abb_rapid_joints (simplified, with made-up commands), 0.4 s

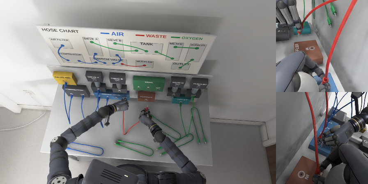R joints -1 41 -29 115 1 -17 -45, 534 -184 133, 95 -17 -28, 18 98 0, 2, tips 20 33 124, 16 55 125, 7 45 63, -10 43 56, -22 42 51. L joints 49 22 -70 83 50 -28 -60, 617 -38 96, 75 -12 -64, 16 99 0, 1, tips 17 -34 124, 16 -56 126, 6 -45 63, -10 -43 56, -22 -42 51. Torso joints 815. Base. Camera 69 -112 1442, 42 -2 -91, -5 -100 -1
T_ROB_R: MoveAbsJ [-0.8,41.2,-29.0,115.3,0.5,-17.2,-45.2], v10, fine, tool0;
T_ROB_R: g_MoveTo 1.9;
T_ROB_R: Set_thumb [19.8,32.9,123.8];
T_ROB_R: Set_index [16.2,54.6,125.4];
T_ROB_R: Set_middle [6.7,45.1,63.1];
T_ROB_R: Set_ring [-9.9,43.2,55.6];
T_ROB_R: Set_little [-22.0,42.2,50.5];
T_ROB_L: MoveAbsJ [48.5,22.3,-70.4,83.1,49.6,-27.6,-59.8], v10, fine, tool0;
T_ROB_L: g_MoveTo 1.4;
T_ROB_L: Set_thumb [16.6,-34.0,123.9];
T_ROB_L: Set_index [16.3,-55.9,125.6];
T_ROB_L: Set_middle [6.3,-44.8,62.7];
T_ROB_L: Set_ring [-10.3,-42.8,55.8];
T_ROB_L: Set_little [-21.9,-41.8,50.8];
Set_torso [815.3];
Set_base [0.0,0.0,0.0];

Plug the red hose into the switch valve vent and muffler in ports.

T_ROB_R: MoveAbsJ [-0.1,41.1,-29.5,114.7,0.9,-17.1,-45.2], v10, fine, tool0;
T_ROB_R: g_MoveTo 0.0;
T_ROB_R: Set_thumb [17.3,61.8,111.8];
T_ROB_R: Set_index [22.1,24.4,108.8];
T_ROB_R: Set_middle [6.7,45.0,63.0];
T_ROB_R: Set_ring [-10.1,43.4,55.5];
T_ROB_R: Set_little [-21.4,41.7,50.9];
T_ROB_L: MoveAbsJ [50.5,21.1,-71.6,78.8,53.4,-25.6,-62.8], v50, fine, tool0;
T_ROB_L: g_MoveTo 0.0;
T_ROB_L: Set_thumb [19.1,-62.0,111.9];
T_ROB_L: Set_index [22.0,-25.1,109.6];
T_ROB_L: Set_middle [6.2,-44.8,62.6];
T_ROB_L: Set_ring [-10.5,-43.1,55.6];
T_ROB_L: Set_little [-21.5,-41.7,50.7];
Set_base [0.1,0.0,0.0];
